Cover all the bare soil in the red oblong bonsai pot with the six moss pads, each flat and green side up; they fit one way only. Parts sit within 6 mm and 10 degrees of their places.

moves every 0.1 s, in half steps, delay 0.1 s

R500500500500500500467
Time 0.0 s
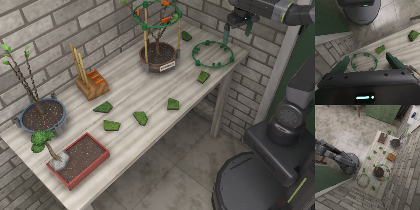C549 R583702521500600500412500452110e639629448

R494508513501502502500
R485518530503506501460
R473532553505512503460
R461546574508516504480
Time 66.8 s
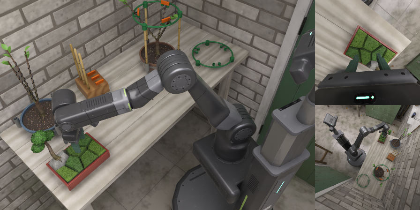C549 R426730404500600500493500400053e515649414

R566436443500500500540
R564450445500500500540
R550466459500500500538
R533478472
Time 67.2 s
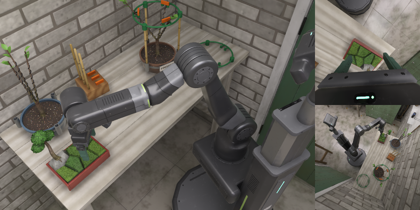C549 R440718392499600501493501400093e528642412

R517490486
hold
hold
hold
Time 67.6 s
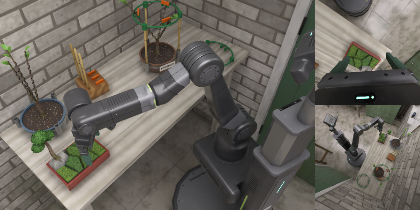C549 R441718391500600501493501400110e529641411

hold
hold
hold
hold
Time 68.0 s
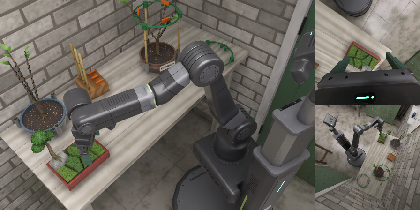C549 R441718391500600500493500400110e529641412

hold
hold
hold
hold
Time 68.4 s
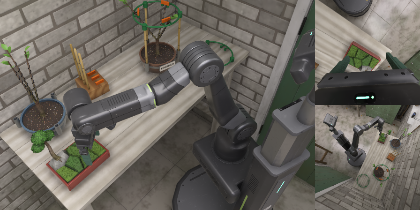C549 R441718391500600500493500400110e529641411

done
